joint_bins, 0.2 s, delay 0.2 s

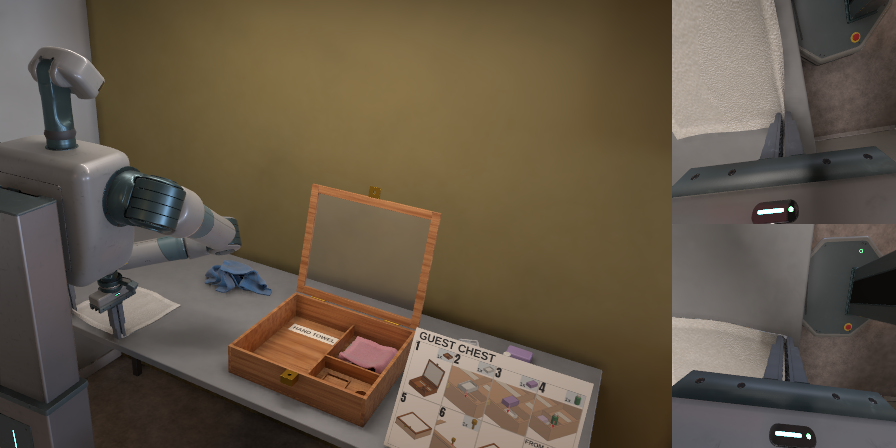R joints 59 -6 -118 109 -130 83 45, 280 112 15, 7 -1 -100, -99 15 -7, 5. L joints 63 65 -123 129 33 -57 -13, 317 346 15, 7 -1 -100, -98 16 -8, 4. Torso joints 846. Base. Camera -888 -1053 1064, 86 35 -39, 40 -92 6

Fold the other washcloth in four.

128 128 128 128 128 128 128 0 128 128 128 128 127 128 129 0 128 128 128 128
